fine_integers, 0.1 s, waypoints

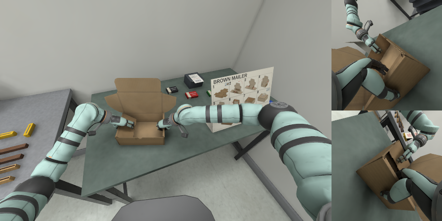R 493 -37 36, 26 -2 -97, 16 99 2, 3, tips 12 32 102, 17 47 103, 3 49 103. L 511 168 52, 24 -8 -97, 3 100 -7, 56, tips 12 -5 104, 18 -74 106, 4 -73 106. Base. Head -5 42. Camera 127 -8 592, 67 -7 -74, -9 -100 1
49325,-3746,3601,2286,28733,44,345,1182,3208,10243,1698,4740,10298,267,4886,10315,51147,16845,5192,383,29007,-1062,5605,1242,-496,10439,1768,-7416,10552,361,-7307,10551,0,0,0,-956,7283

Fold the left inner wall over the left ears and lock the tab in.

49402,-3789,3085,2249,28770,139,0,1856,6103,8548,1670,3338,9634,356,4007,9955,51208,16792,4537,306,28847,-427,5434,1258,-585,10440,1768,-7212,10550,360,-7277,10547,2,9,8,-956,7283
